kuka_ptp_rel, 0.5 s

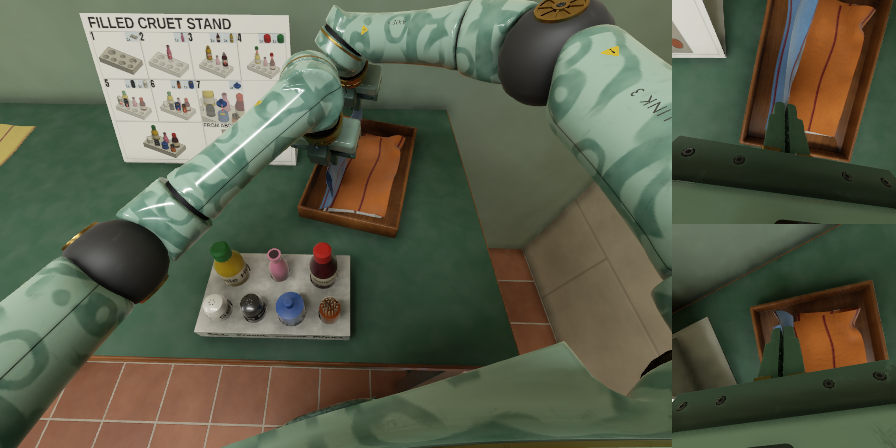R joints 100 15 -113 53 -127 75 -124, 715 -214 922, 43 -26 -86, -50 -87 1, 2. L joints 69 -9 -60 70 68 -105 66, 562 -120 923, 36 -21 -91, -50 -87 0, 2. Torso joints 302. Base. Head -15 56. Camera 149 -18 1325, 54 -14 -83, -26 -97 0

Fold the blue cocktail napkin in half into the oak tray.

R: PTP_REL {A1 -1.41, A2 4.82, A3 -1.03, A4 6.07, A5 -2.43, A6 -2.65, A7 4.24}
R: GRIP(5.4)
L: PTP_REL {A1 -1.91, A2 -3.22, A3 -2.69, A4 -3.42, A5 -4.23, A6 4.22, A7 0.04}
L: GRIP(0.0)
